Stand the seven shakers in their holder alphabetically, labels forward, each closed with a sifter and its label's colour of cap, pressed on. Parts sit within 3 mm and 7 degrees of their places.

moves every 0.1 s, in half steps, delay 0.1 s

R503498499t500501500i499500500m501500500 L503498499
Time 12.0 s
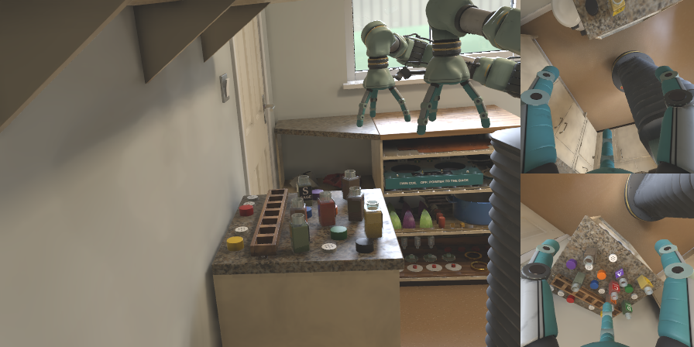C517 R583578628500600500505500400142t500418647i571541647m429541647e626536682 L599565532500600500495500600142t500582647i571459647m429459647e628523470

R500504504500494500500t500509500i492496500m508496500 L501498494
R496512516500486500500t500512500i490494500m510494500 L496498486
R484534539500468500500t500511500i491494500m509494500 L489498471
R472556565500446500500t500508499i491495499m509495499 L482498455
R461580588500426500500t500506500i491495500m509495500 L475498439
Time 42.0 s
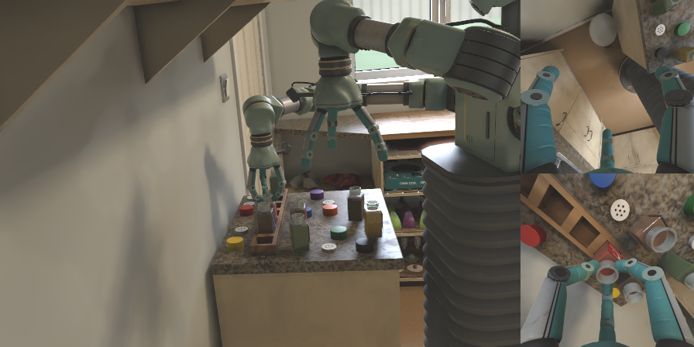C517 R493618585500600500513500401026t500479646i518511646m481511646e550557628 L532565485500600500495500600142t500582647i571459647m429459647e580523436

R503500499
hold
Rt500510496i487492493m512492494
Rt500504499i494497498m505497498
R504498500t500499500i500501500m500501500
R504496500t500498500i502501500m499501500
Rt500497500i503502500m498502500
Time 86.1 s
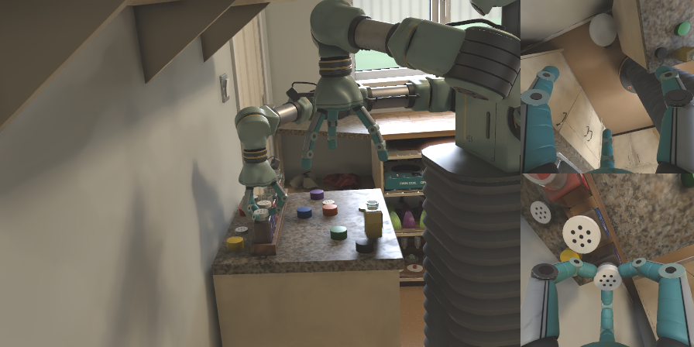C517 R489620553500600500547500412033t500476631i522512631m479512631e546557596 L532565485500600500495500600142t500582647i571459647m429459647e580523436

Rt500501500i499499500m501499500
R503496502t500499500i501501500m499501500
R505494503t500497500i502501500m498501500
R505480503t500496500i503502500m497502500
R506464506t500496500i503502500m497502500
R518458513500502500500t500497500
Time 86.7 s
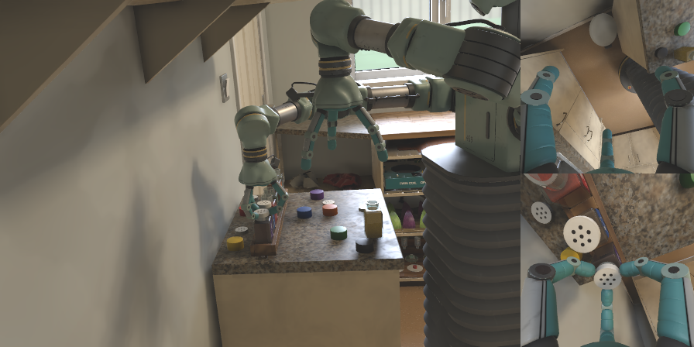C517 R489618553500600500547500412041t500472631i525514631m475514632e546555596 L532565485500600500495500600142t500582647i571459647m429459647e580523436

R536464525500504500500t500498501i502501501m498501501
R565478544500508500500t500498501m498501501
R586488563500512500500e511502622
R608496578500514500500e522506639
R620500585498516499500e531516642
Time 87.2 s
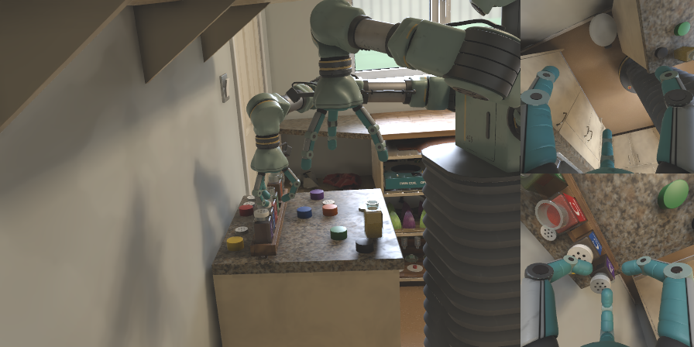C517 R504613564499600500541501409046t500469632i527515632m473515632e547553617 L532565485500600500495500600142t500582647i571459647m429459647e580523436

R627508589499516497500
R631520589499516497500
R631536589499516497500
R629550588501516498500
R628558590501516498500
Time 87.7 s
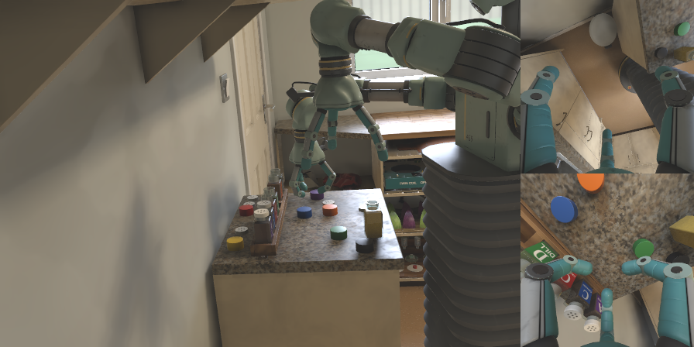C517 R528618581499600500531500405046t500469632i527515632m473515632e558558646 L532565485500600500495500600142t500582647i571459647m429459647e580523436

R627562589501516498500
R628562590499516497500
R628562587499516497500
R621560583501516498500
R610556574501514498500
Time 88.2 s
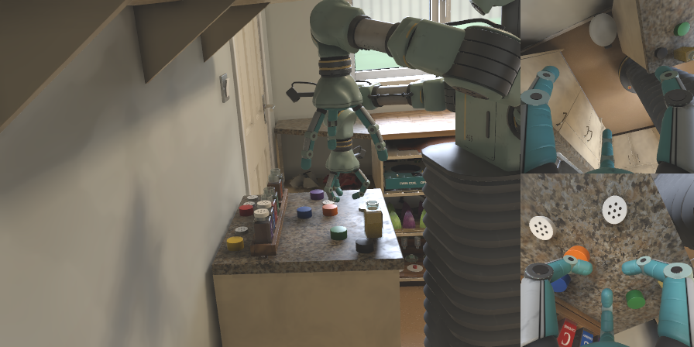C517 R554632601500600500519500402046t500469632i527515632m473515632e575568667 L532565485500600500495500600142t500582647i571459647m429459647e580523436

R585544558500510500500
R561532539500508500500
R534516522
hold
hold
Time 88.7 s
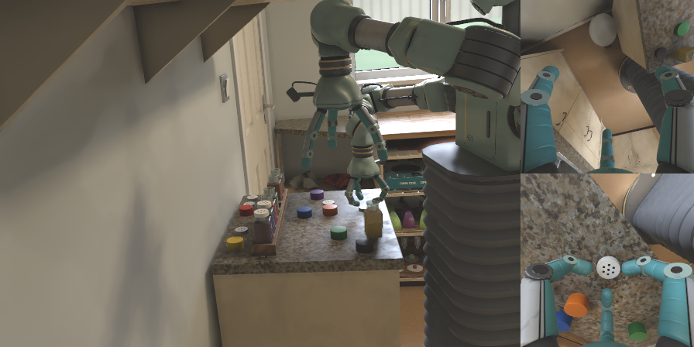C517 R566639609499600500513500401046t500469632i527515632m473515632e587571676 L532565485500600500495500600142t500582647i571459647m429459647e580523436

hold
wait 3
R502498497
hold
hold
hold
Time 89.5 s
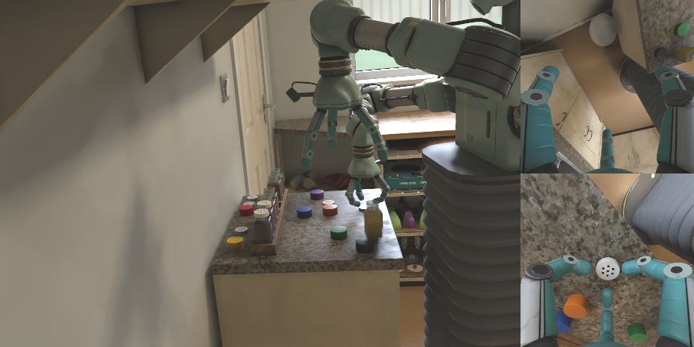C517 R566639609500600500514500401046t500469632i527515632m473515632e586571676 L532565485500600500495500600142t500582647i571459647m429459647e580523436

R501506498t500501500i499500500m501500500
R501514498i497499499m503499499
R501526498i499500500m501500500
R501530498t500501500i497498499m503498499
R503524499t500504498i494496497m506496497
R503512499t500499500i499499500m501499500
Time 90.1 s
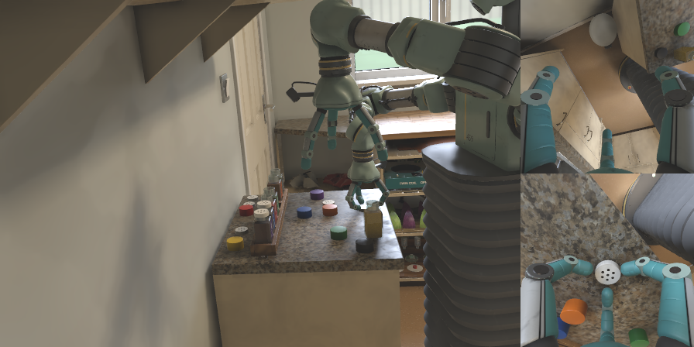C517 R566644609500600500514500401040t500471632i523514631m476514631e586574675 L532565485500600500495500600142t500582647i571459647m429459647e580523436

R503502499500500500500t500499500i503501501m498501501
Ri505503502m496503502
Ri503502501m497502501
Rt500502501i497498501m503498501
Rt500510501i496498501
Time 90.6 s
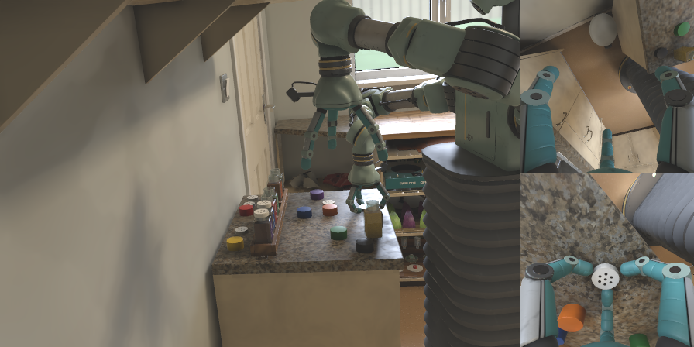C517 R566644609500600500514500401043t500470632i526515632m475515632e586574675 L532565485500600500495500600142t500582647i571459647m429459647e580523436

Rt500506501
Rt500504500i496498500m504498500
Rt500499499i497498499m503498499
Rt500502497i494496496m506496496
Rt500505496i491495494m509495494
hold
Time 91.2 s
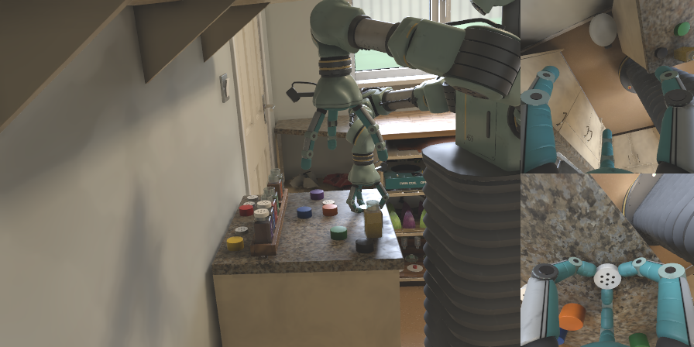C517 R566644609500600500514500401034t500475632i522512632m478512632e586574675 L532565485500600500495500600142t500582647i571459647m429459647e580523436

R500494500i492496496
R490478506500502500500m508496496e498482503
R475456516e502468508
R450424531500506500500e506452510
R428398546500508500500e509440512
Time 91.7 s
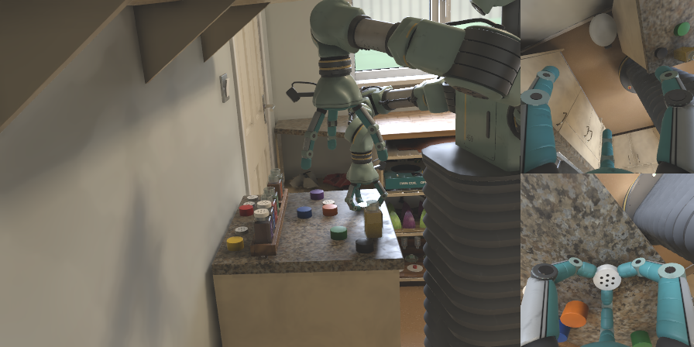C517 R563641610500600500513500401033t500476631i522512631m479512631e587570676 L532565485500600500495500600142t500582647i571459647m429459647e580523436

R403382560500512500500
R391382569500514500500
R384400574500514500500
R380422577500514500500
R377452577502514501500
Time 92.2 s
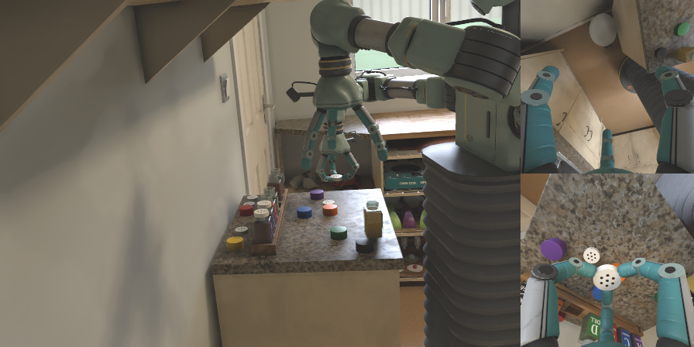C517 R542618623500600500504500400033t500476631i521512631m479512631e587558677 L532565485500600500495500600142t500582647i571459647m429459647e580523436

R377476577502514501500
R376494579502514501500
R379500578502514501500
R387502573502514501500
R399500564503514502500
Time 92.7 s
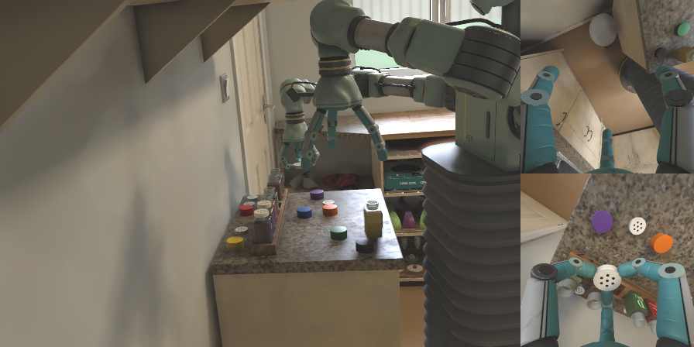C517 R515614640501600499494499400033t500476631i521512631m479512631e577556670 L532565485500600500495500600142t500582647i571459647m429459647e580523436

R423500550502510504500
R449500533502506504500
R474500517
R490500506502502501500
hold
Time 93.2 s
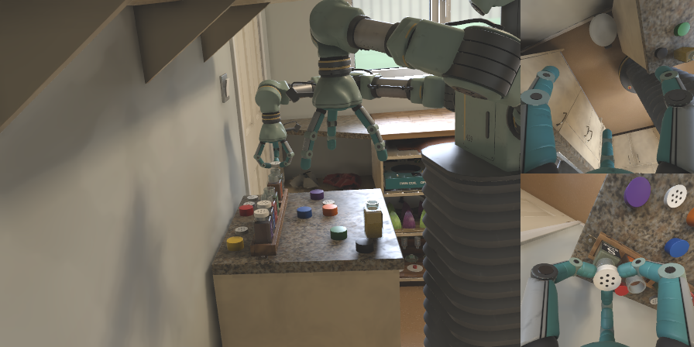C517 R501615648500600499488499401033t500476631i521512631m479512631e571556663 L532565485500600500495500600142t500582647i571459647m429459647e580523436

hold
hold
hold
R504498498
R505502499
R505506499
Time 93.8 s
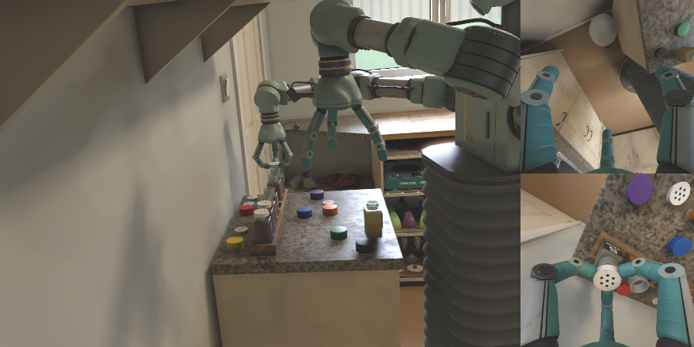C517 R501615648500600500487500401033t500476631i521512631m479512631e570556663 L532565485500600500495500600142t500582647i571459647m429459647e580523436

R505510499
R504510498
R503512499
R503512499
R503512499
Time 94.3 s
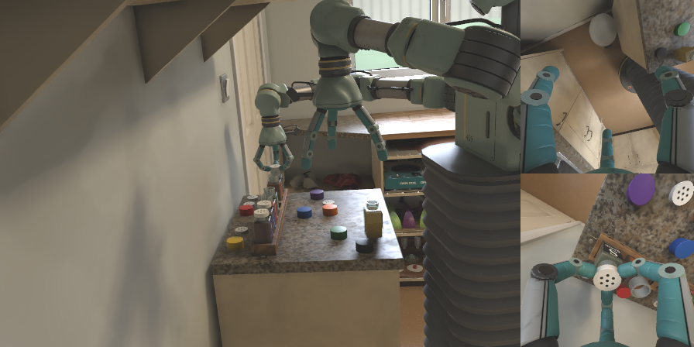C517 R501618649500600500487500401033t500476631i521512631m479512631e571558663 L532565485500600500495500600142t500582647i571459647m429459647e580523436

R504510498
R503510499
hold
hold
hold
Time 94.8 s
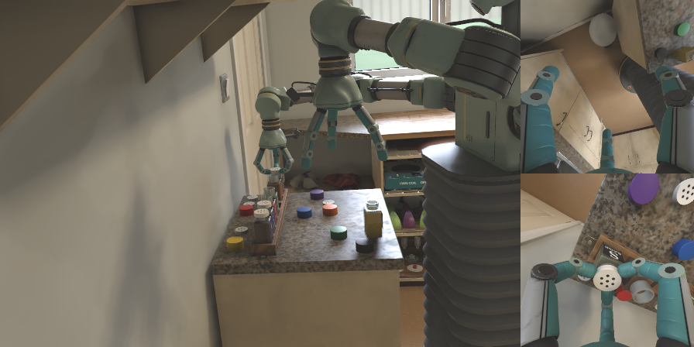C517 R501620648500600500487500401033t500476631i522512631m479512631e571559663 L532565485500600500495500600142t500582647i571459647m429459647e580523436

R503498499t500502499i495498498m505498498
Rt500501500i499500500m501500500
R503496499t500499500i501501500m499501500
R504494498t500497500i502501500m498501500
R506476494t500496500i503502500m497502500
R512456486t500496500i503502500m497502500
R529444466t500497500
R549450443m498501500
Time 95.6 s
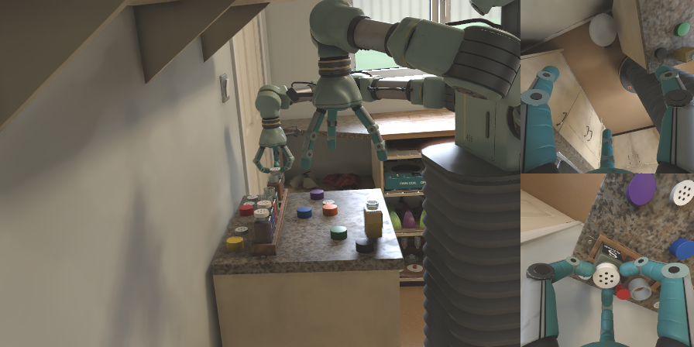C517 R502616647500600500487500401042t500471631i525514631m475514632e572556664 L532565485500600500495500600142t500582647i571459647m429459647e580523436

R579486423t500498501i501501501m498501501
R601526412i501501501
R622572420
R632596430
R629608452e553552540
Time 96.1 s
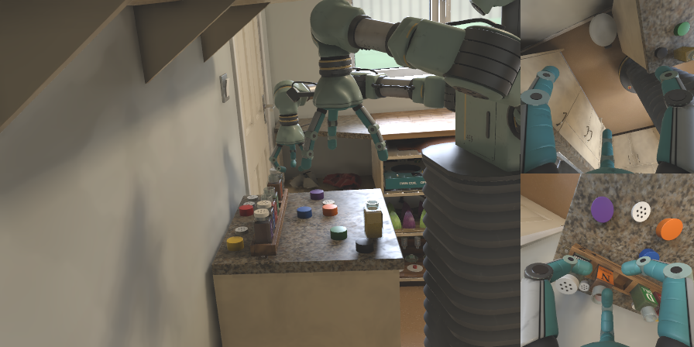C517 R523621631500600501487501401046t500469632i527515632m473516633e580561672 L532565485500600500495500600142t500582647i571459647m429459647e580523436

R618606466
R587584481
R556560491
R525530496
hold
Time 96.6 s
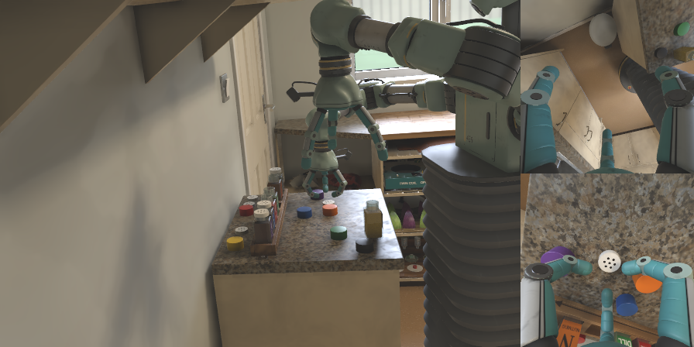C517 R540638627500600500487500401046t500469632i527515632m473516633e588568677 L532565485500600500495500600142t500582647i571459647m429459647e580523437

hold
hold
R503496499
R503498499t500499501
R503504499t500502500i497498499m503498499
R503514499t500502500i499500500m501499500
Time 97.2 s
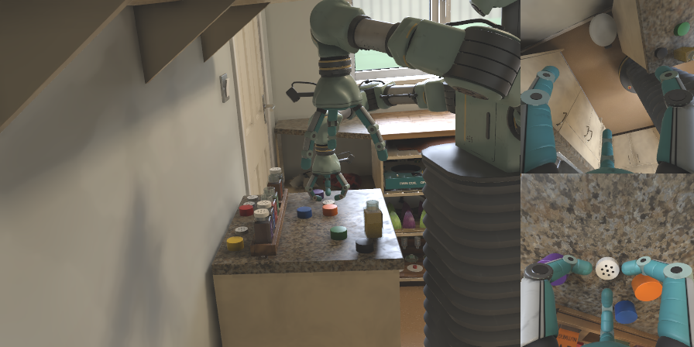C517 R541639627500600500487500401046t500468633i526515632m473515632e588569678 L532565485500600500495500600142t500582647i571459647m429459647e580523437

R501526498t500502499i497498499m503498499
R501530498t500504498i494497497m506497497
R501522498t500500501i501500500m500501500
R503510499t500499500i503501501
Rt500498501i504502502
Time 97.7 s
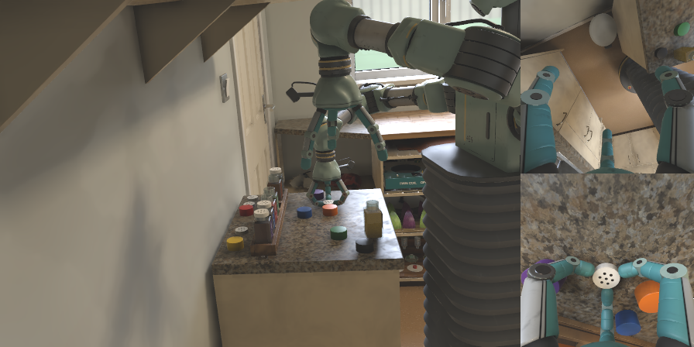C517 R541644627500600500487500401040t500471632i524514631m476514632e588571677 L532565485500600500495500600142t500582647i571459647m429459647e580523437

Rm498501501
R503498499
Rt500505500i497498500m503498500
Rt500506500i496498500
Rm504497500
Rt500503500i496498500m504498500
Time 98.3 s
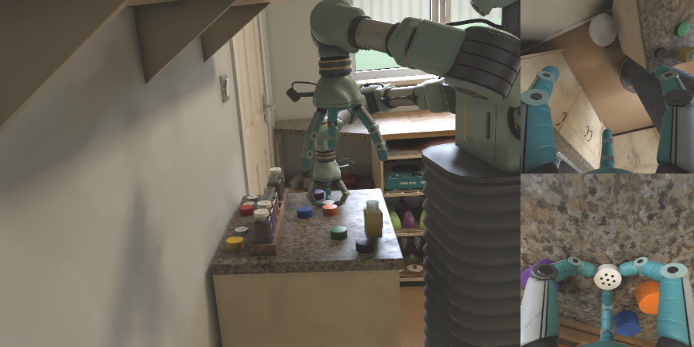C517 R541644627500600500487500401036t500475633i523513632m477513632e588571677 L532565485500600500495500600142t500582647i571459647m429459647e580523437

Rt500499499i498499499m501499499
Rt500502498i495497497m505497497
Rt500505497i492495495m508495495
hold
R501492498502498501500
R496472500502496501500i493497497
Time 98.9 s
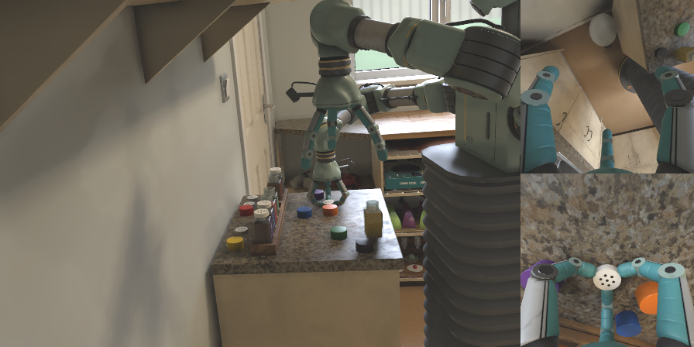C517 R541644627500600500487500401033t500475632i522511631m478512631e588571677 L532565485500600500495500600142t500582647i571459647m429459647e580523437

R484444500500492500500
R453408505500480500500
R420382512500466500500
R384368517500450500500
R360372519500440500500
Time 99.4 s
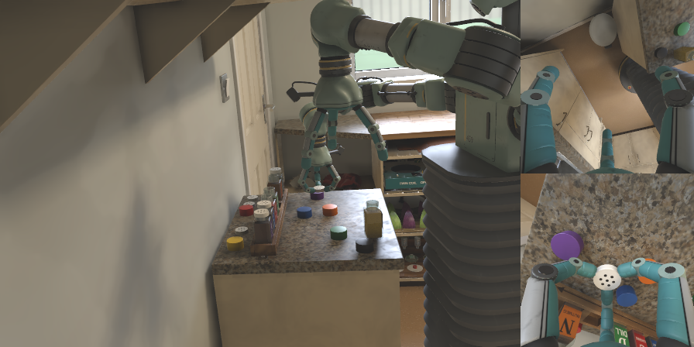C517 R529627628500600500505500400033t500475632i521512631m478512631e583562674 L532565485500600500495500600142t500582647i571459647m429459647e580523437

R350402520500436500500
R357440520502438501500
R387478516502450501500
R421498513501464503500
R459504507501480503500
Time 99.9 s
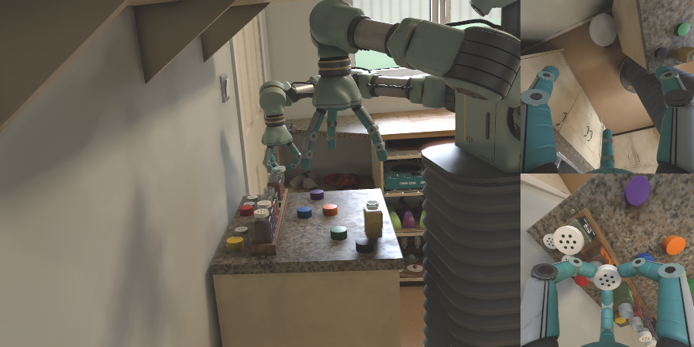C517 R501614632501600500543499410033t500475632i521512631m478512631e567554659 L532565485500600500495500600142t500582647i571459647m429459647e580523436

hold
hold
hold
hold
hold
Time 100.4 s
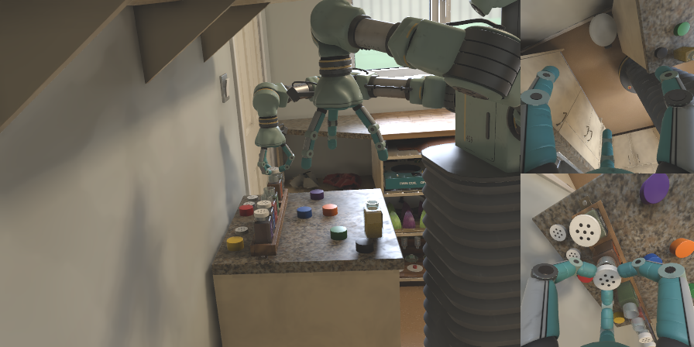C517 R499615632500600500547500412033t500475632i521512631m478512631e566554657 L532565485500600500495500600142t500582647i571459647m429459647e580523436

R502500501
R503502502
R503506502
R503508502
R503512499
R503512499
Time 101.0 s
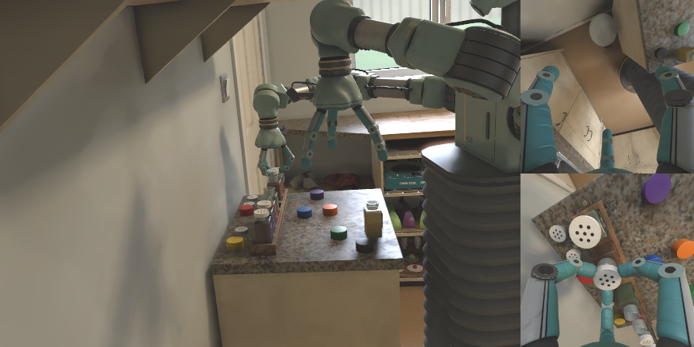C517 R499616633500600500547500412033t500475632i521512631m478512631e566555658 L532565485500600500495500600142t500582647i571459647m429459647e580523436

R503512499
R503512499
R503512499
R503510499
hold
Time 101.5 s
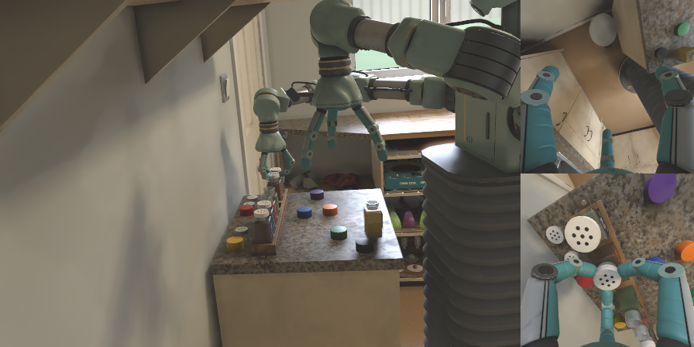C517 R499620633500600500547500412033t500475632i521512631m478512631e566557658 L532565485500600500495500600142t500582647i571459647m429459647e580523436

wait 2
R503498499t500503499i496498499m504498499
Rt500501500i499500500m501500500
R503496499t500499500i501501500m499501500
R504494498t500497500i502501500m498501500
R505478496t500496500i503502500m497501500
R508460493t500496500i503502500m497502500
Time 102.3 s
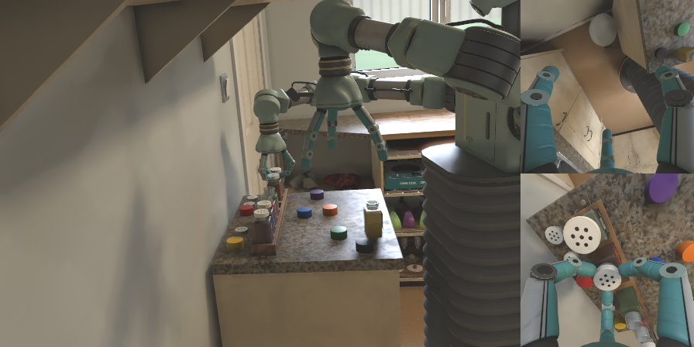C517 R499620633500600500547500412038t500473632i523513632m477513631e566557658 L532565485500600500495500600142t500582647i571459647m429459647e580523436

R520434489t500497500m498501500
R533424482t500498500i502501500
R535436479t500498501i502501501m499501501
R532460481
Rm499501501
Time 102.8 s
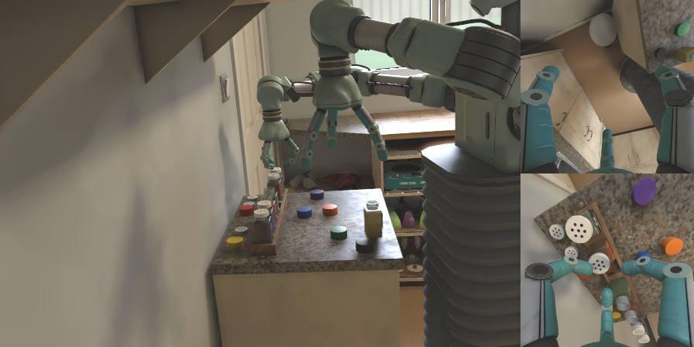C517 R504608630499600500547500412045t500469632i527515632m474515632e569550660 L532565485500600500495500600142t500582647i571459647m429459647e580523436

hold
hold
hold
R504496498
Ri500501500m499501500
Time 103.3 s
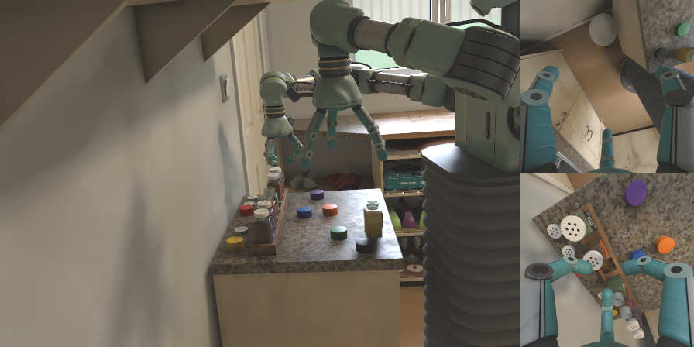C517 R505607629500600500547500412046t500469633i527515633m473515632e569550660 L532565485500600500495500600142t500582647i571459647m429459647e580523436

Rt500494505i505504505m494503505
Rt500481512i519511513m481511513
Rt500463515i530517515m470517515
Rt500462509i534519509m466519509
R503498499t500471502
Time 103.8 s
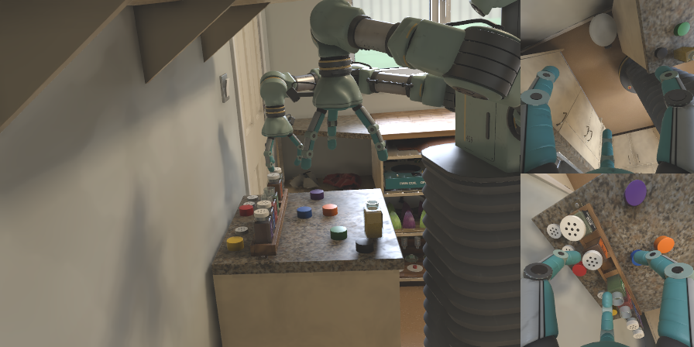C517 R505607629500600500547500412114t500434649i556532648m444532648e569550660 L532565485500600500495500600142t500582647i571459647m429459647e580523436

Rt500484498i515509498m485509498
hold
Rm496503499
hold
Rt500505500i496498500m504497500
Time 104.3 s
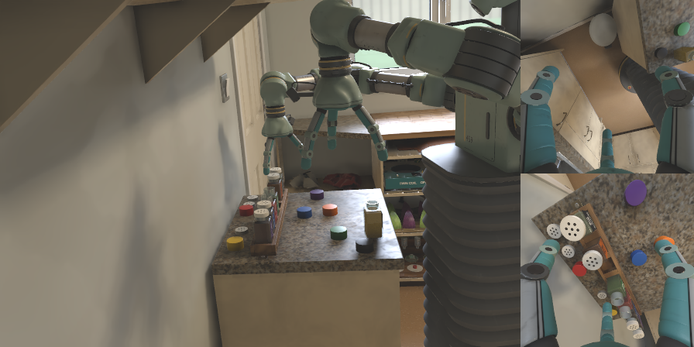C517 R505607629500600500547500412142t500418647i571541646m429541646e569550660 L532565485500600500495500600142t500582647i571459647m429459647e580523436

R506496497t500513500i489494500m511494500
R511496493i490494500m510494500
R517496491t500509500i490494500m510494500
R518498489t500506500i490494500m510494500
R523498488t500505500i490494500m510494500
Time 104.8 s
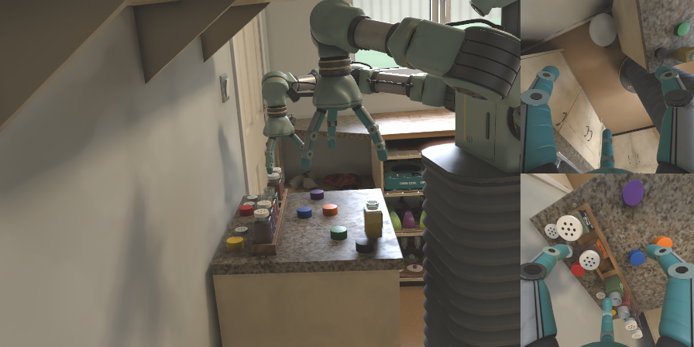C517 R507607628500600500547500412115t500433647i556533647m444532647e570550661 L532565485500600500495500600142t500582647i571459647m429459647e580523436

R529498482t500505500i490494500m510494500
R536496477t500506500i490494500m510494500
R542496475t500507500i490494500m510494500
R545496473t500508500i490494500m510494500
R546498471t500509500i490494500m510494500
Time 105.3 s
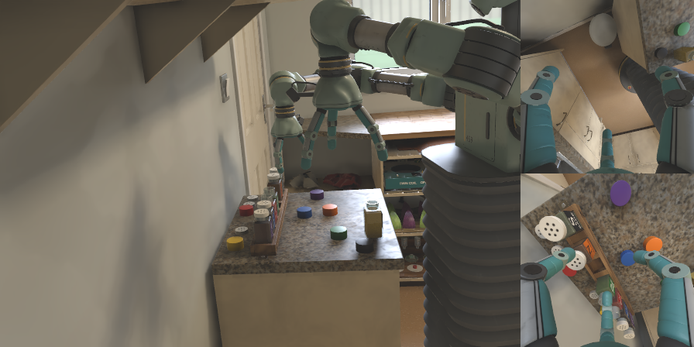C517 R514607624499600500547501412085t500443647i541524647m459524647e572550664 L532565485500600500495500600142t500582647i571459647m429459647e580523436

R550504469t500509500i490494500m511494500
R551510467t500509500i495497500m505498500
R554514466t500511500i495497500m505498500
R554518466t500512500m503498500
R554528466t500501499i497498499m503498499
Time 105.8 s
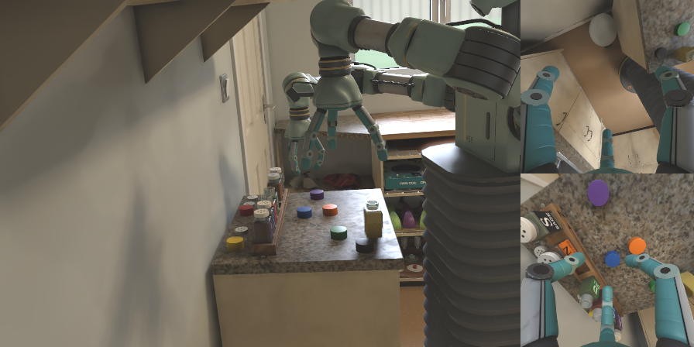C517 R524609617499600500547501412060t500459647i531518647m469519647e575552667 L532565485500600500495500600142t500582647i571459647m429459647e580523437

R550540469t500504499i492495498m508495498
R546548471i498499500m502499500
R545552473t500508499i494497499m505497499e501524503
R542552475t500502500i504502501m496502501e497528498
R538552478t500502501e497526498
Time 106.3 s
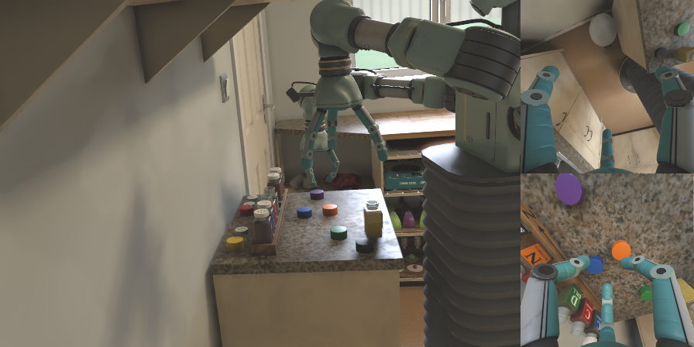C517 R534619611500600500547500412048t500465646i526515646m474515646e576558668 L532565485500600500495500600142t500582647i571459647m429459647e580523437

R529552482t500500501m496502501
R521550487
R518540489
R517530491
R513520494
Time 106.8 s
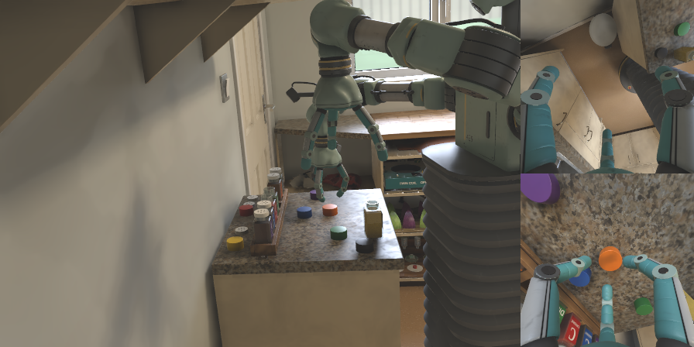C517 R539629608500600500547500412054t500465647i530517647m470517647e576563668 L532565485500600500495500600142t500582647i571459647m429459647e580523436

R507516495
R503510499
hold
hold
hold
